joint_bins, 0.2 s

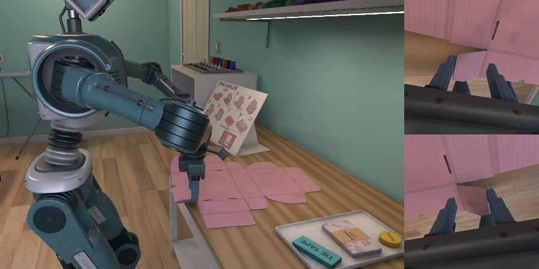R joints 76 47 -105 121 70 -69 81, 344 -145 58, -1 10 -100, -5 -99 -10, 52. L joints 71 48 -97 118 70 -72 70, 360 152 58, 0 -10 -99, -6 -99 10, 52. Torso joints 437. Base. Camera 182 -1023 530, 20 93 -31, 98 -20 1

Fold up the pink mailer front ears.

114 149 126 122 127 157 103 117 115 145 128 119 134 154 101 117 128 128 128 128
